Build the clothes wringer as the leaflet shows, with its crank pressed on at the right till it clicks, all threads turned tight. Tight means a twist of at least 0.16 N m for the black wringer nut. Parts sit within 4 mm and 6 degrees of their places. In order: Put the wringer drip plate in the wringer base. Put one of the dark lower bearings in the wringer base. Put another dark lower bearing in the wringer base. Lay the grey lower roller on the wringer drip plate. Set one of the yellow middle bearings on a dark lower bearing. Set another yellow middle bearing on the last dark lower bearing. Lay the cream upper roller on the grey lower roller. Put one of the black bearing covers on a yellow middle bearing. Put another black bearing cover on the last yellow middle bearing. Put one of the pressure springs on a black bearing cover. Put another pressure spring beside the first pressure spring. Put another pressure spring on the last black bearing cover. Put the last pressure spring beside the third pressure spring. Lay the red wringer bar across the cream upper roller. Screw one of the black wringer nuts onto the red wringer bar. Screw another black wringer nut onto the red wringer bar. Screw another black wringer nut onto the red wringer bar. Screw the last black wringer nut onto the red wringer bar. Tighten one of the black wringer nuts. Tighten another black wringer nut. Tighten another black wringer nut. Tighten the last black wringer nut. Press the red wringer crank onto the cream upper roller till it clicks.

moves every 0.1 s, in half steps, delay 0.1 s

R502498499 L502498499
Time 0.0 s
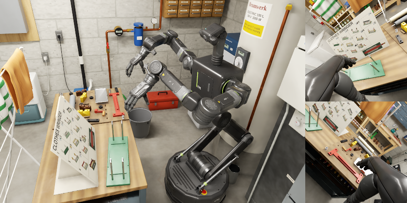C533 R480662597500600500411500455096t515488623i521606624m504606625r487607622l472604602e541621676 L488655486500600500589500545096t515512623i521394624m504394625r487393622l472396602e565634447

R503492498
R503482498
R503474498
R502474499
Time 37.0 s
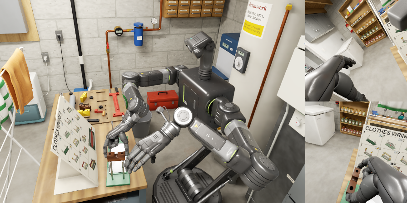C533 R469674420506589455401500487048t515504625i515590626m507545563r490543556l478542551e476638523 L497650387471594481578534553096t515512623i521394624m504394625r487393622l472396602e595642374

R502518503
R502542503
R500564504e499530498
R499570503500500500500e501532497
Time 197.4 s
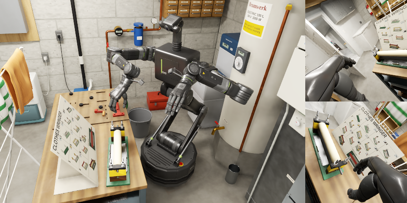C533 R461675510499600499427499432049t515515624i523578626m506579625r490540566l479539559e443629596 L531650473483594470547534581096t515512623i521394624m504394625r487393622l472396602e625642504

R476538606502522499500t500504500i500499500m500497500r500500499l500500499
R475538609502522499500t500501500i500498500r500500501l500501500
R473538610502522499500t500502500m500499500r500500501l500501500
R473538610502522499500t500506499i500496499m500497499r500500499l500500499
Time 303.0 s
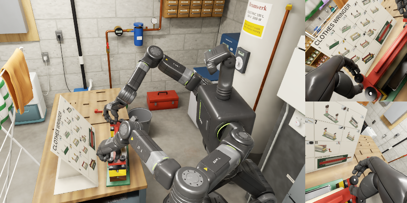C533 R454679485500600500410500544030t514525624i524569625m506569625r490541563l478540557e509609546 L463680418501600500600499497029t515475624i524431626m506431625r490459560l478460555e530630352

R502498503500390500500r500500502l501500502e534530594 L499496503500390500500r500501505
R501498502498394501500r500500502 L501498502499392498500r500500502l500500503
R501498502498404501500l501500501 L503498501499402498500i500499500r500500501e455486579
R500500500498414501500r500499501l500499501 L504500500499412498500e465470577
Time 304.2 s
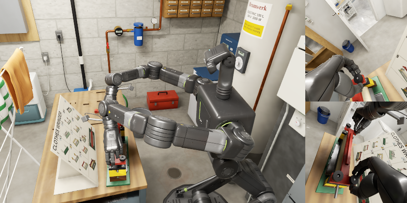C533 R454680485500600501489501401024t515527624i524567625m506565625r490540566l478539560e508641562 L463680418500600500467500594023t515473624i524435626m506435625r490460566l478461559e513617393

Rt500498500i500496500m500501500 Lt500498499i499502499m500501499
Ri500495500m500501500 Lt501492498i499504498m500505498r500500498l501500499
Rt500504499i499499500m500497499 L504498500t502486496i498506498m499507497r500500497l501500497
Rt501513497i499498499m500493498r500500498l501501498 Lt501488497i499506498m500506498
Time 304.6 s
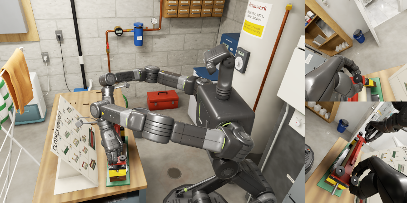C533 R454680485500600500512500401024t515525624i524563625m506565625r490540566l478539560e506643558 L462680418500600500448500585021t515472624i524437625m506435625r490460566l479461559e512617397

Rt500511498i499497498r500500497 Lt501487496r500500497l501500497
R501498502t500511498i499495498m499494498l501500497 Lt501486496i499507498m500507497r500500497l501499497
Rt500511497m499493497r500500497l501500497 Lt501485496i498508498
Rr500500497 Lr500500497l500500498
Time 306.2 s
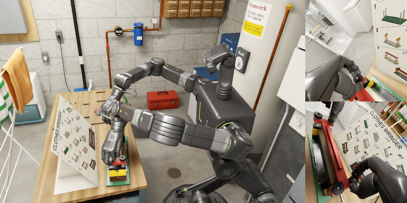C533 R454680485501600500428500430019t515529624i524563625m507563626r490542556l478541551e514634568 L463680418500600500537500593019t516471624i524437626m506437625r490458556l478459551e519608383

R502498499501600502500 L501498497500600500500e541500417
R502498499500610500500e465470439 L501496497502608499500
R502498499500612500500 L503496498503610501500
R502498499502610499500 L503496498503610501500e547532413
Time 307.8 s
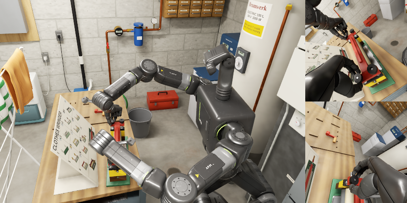C533 R453680485500600500530500595023t515527624i524564625m507565626r490542556l478542551e499619516 L462680418500600500513500401022t515472624i524435626m506435625r490457556l478459551e527644353

R505494501498430501500t500496500i500504500m500502499 L504494500498430501500t500502500m500497500
R503492501500404500500t500498500i500503500m500503499 L503492501498404501500i500498500m500497500r500501501l500501501
R503496501500402500500m500504500r500499502l500499501 L502494503501404502500i499499499
R499498503500406500500m500502500r500499504l501498505e519472561 L499498503503406501500i499499499
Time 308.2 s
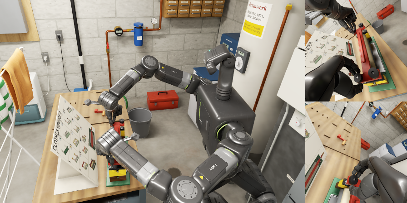C533 R454679485500600500493500600029t515524624i524568625m507567625r490542556l478542551e501615521 L463680418500600499548499412028t515474624i524432626m506431625r490457556l478459551e532642348

R499498503500408500500l500499504 L500498504502406499500r500500501
R499498503500410500500i499501500r500499506l501498504 L500496504500408500500e493464511
R502498503500410500500l501499505 L502496503500408500500r500501504l501501502
R502498503498400501500r500500504l501499504e528502588 L501496502500400500500i500500501r500501504l501501505
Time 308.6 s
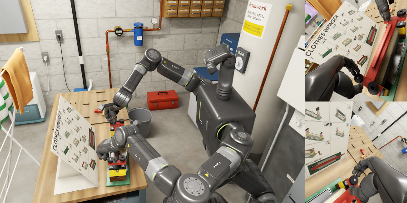C533 R454679485501600500433500574030t515524624i524569625m507569625r490540560l478540555e505610535 L463680418501600500592499460029t515475624i523431625m506430625r490458557l478459551e534636346

R504498502498390501500r500500502 L501498502500388500500
R502498503500388500500r500500502l500500501e535524596 L499498503498386501500t500501501r500500502e444474574
R501498502500392500500 L499496503498388501500r500500502l500500502
R501498502499398498500 L501498502499396498500r500500502e448486583
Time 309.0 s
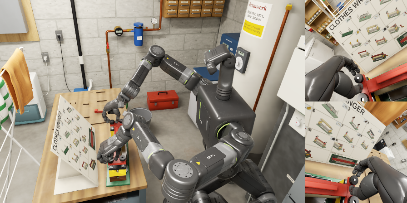C533 R454679485500600501400500508031t515524624i523570625m507569625r490540565l479539559e511612554 L463680418500600501594499534029t515475624i523431626m506430625r490459562l479461556e525631357

R503498501497408499500 L504500502499406498500r500500502l500500502e458474582
R500496500498414501500 L504500500499414498500r500500502e471452579
R500498500498420501500e503524517 L503498498500420500500r500500502l500500502e481440577
R501500497500420500500e489560513 L503498498500420500500e487444578
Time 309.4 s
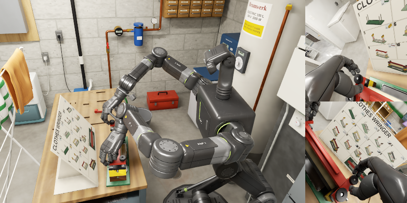C533 R454679485500600501422500437031t515524624i523570625m507569625r490540565l479539559e516620566 L463680418500600500545500589030t515476625i523431626m506430625r490459564l478461558e516621376

R501500497500420500500e478592506 L502500499500418500500r500501501e486458581
R501506502500416500500t500503500i500497500m500497500e470606490 L502502499500414500500t500495500i500505500m500504500r500501501e487486571
R500498500500406500500t500505500i500496500m500495500e462596465 L501498497500406500500t500493500i500506500m500505500l501500500e483500569
R503500498500398500500i500496500 L503498498500402500500i500506500m500505500
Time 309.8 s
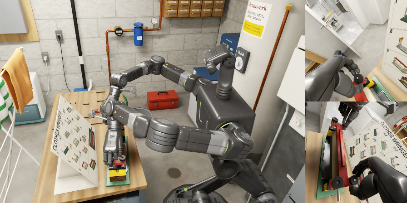C533 R453680485500600500462500408030t515524624i523569625m507569625r490540565l479539559e512634566 L463680418500600500495500600029t515475625i523432626m506431625r490460566l478461560e514616388

R505498497500424500500t500504500i500496500m500495500 L503498498500428500500t500499500i500507500m500505500
R503496498498466501500t500504500i500495500m499500500 L503500498502468499500t501496499i500503499m500501499
Rt500501500i500499500m500499500 Lt502489497i499505498m500504498r500500499l500500499
R504496500t501508498i500498499m500497499r500500499 Lt503482494i499506497m500506497r500500497l500500497
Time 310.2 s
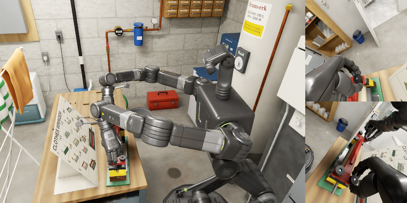C533 R453680485500600500511500401022t515528625i524565626m506564626r490540565l479539559e506643558 L462680418500600500448500586021t514473625i524437626m506436626r490460566l479461559e512619395

Rt502514496i499495498m500493497r500500497l501500498 Lt503479493i498509497m500508497
R502498499503516501500t502515496i499493498m500492497 L503498498500516500500t502481494i498510497r500500497
R502498499503554501500t501510497i499495499m500494498r500500497l501501497 L502498496500554500500t502486497i498508498m499506498r500500497l501499498e511474484
R503498498501586502500t501510497m500494498r500500497 L502498496500586500500t501487497m499505498l501499498
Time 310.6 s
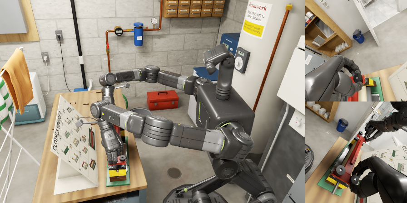C533 R454680485500600500508500400020t515530624i524564625m506564625r490540563l479539558e506643559 L463680419500600500451500587019t515470624i524436626m507436625r490460563l479461557e512619395

R503498498498596501500t501511497l501500497 L503498498500596500500r500500497l501499498
R501498497500592500500t501512497i499494498m499492497r500500497l500500498e522470529 L502498496500592500500t500485496r500500497l500500498
R501498497500588500500t502514496i499493498m499491497l500500498 L501498497501588502500t500483495i499510497m500506498l500500498e528474443
R501498497500590500500r500501497l500500498 L501498497501588502500t500481494r500499497l500500498
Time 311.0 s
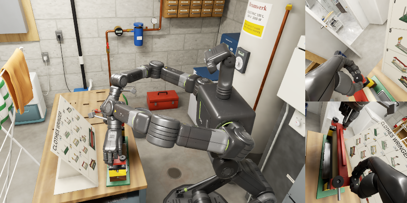C533 R454680485500600500448501414020t514530624i524564625m506564625r490540560l479539555e513638567 L463680418500600500512500599019t516471625i524436626m506436625r490460560l479460554e516612387

R502498499500590500500t502515495l500501498e491504489 L501498497500588500500l500499498
R501496497500568500500e485522483 L501498497500568500500
R499496498498534501500 L501498497500532500500r499499499
Rr499501499l500501499 L502498499500508500500
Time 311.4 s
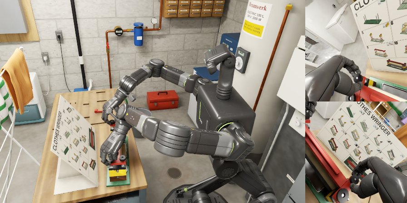C533 R454680485500600500410501457019t514530624i524564625m506564625r490541557l479540552e512637566 L463680418500600500565500576019t515470625i524437626m506437625r491459557l479459552e522609375

L502498499
Lt499484495i498509497m500505498r500498499l500499499
Rr500502499l500501499 Lt499487496i498507497m501504498
Li498507498
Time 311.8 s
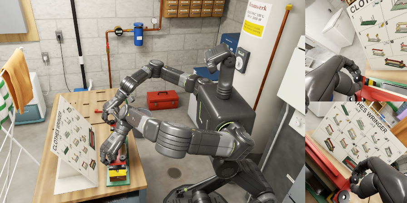C533 R454680485500600500408500460019t514529624i524563625m506563625r490541557l478541552e512638566 L463680419500600500567500574019t515470625i524437626m506436625r490458556l478458551e522609374

L501498497
L501498495
hold
Lt500485496
Lt500483495i499508497m499505498
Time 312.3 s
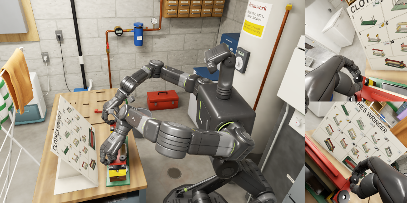C533 R454680485500600500408500460019t515529624i524564625m506563625r490543556l478542551e512638566 L463680418500600500567500574019t515471625i524437625m507436625r490457556l478458551e522609374

Lt500482494i499509497m499506498
R502496499501504502500t502520493i498492497m500491496 L501498497500502500500t501477492i498512496m499508497
R502496499500516500500t504529489i498487496m500487494 L501498497500514500500t502468487i497516495m500512495
R502496499502528499500t504530488i498486495m500486493 L502496496501528502500t503467486i497516494m500513495
R501496497502532499500t504531488i498485495m500485493 L502496496501534502500
R501496497500534500500 L502498496500534500500
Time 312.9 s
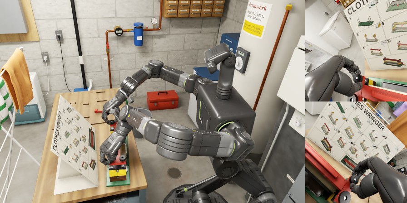C533 R454680485500600500404500473018t515530624i524563625m506563625r490543556l478542551e510637564 L463680418500600501576500565018t514470624i524437625m506437625r490457556l478458551e524610370

R502496499500534500500t504531487 L501498497500534500500i497516494
R502496499501534502500 L501496497500534500500e516500476
R502496499501534502500 L502496496500534500500
R502496499500532500500 L502496496500532500500
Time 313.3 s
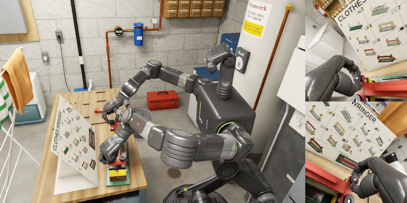C533 R454680485500600500400500497018t513530624i524562625m507563625r490543556l478542551e507637560 L463680418501600500589499545018t514470624i523437625m506437625r490457556l478458551e527610365

R502496499502524499500 L501496497501524502500
R503496501502516499500 L501498497501516502500
R501496502500512500500t509531487 L501496497500512500500
R501496502500512500500 L501496497500512500500
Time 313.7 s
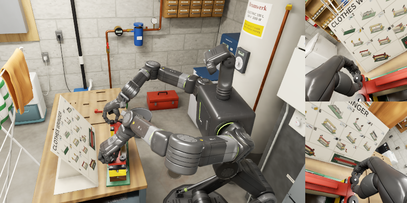C533 R454680485500600500401500511017t511530624i524562625m507564625r490543556l478542551e506636557 L463680418500600501595500531018t515470624i523437625m506437625r490457556l478458551e529611362

R501496502500512500500 L501498497498512501500
R503496501500512500500t510531487m498483492 L501496497498512501500
R502498499500498500500 L502498499500496500500
hold
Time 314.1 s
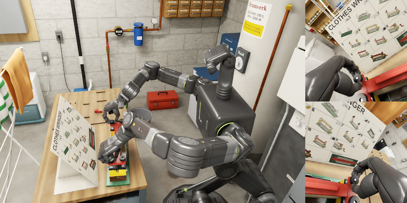C533 R454680485500600500402500519017t511530624i524562625m507564625r490543556l478542551e505636555 L463680418500600500597500523018t515470624i523437625m506437625r490457556l478458551e530612360

Rt511531487 Lt501467486i498517494
hold
hold
L502498499500514500500
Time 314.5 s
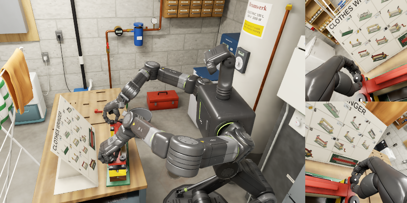C533 R454680485500600500401500516017t512530624i524562625m506563625r490543556l478542551e505637556 L463680418500600500596500527017t514470624i524438625m506437625r490457556l478458551e529612360

L501496497501526502500
Rt511532487i497486495m500484493 L501496497501532502500
L501496497500534500500
L500496500500534500500e514508480
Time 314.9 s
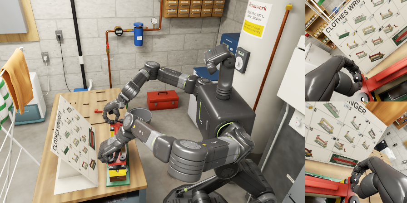C533 R454680485500600500401500516017t512530624i524562625m506563625r490543556l478542551e505637556 L463680418500600500599500513017t514470624i525438625m506437625r490457556l478458551e531614357

L500496500501534502500
R502498499500500500500 L502498499500498500500
Rt512532486
hold
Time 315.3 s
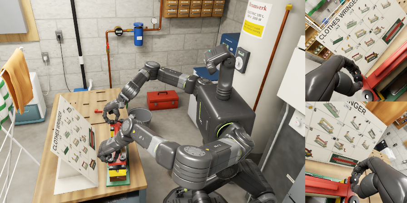C533 R454680485500600500401500516018t513530624i524562625m507563625r490543556l478542551e505637556 L463680418500600501600500498017t515470624i525437626m506437625r490457556l478458551e533615354

hold
hold
L502498499500512500500
L500498500499526503500
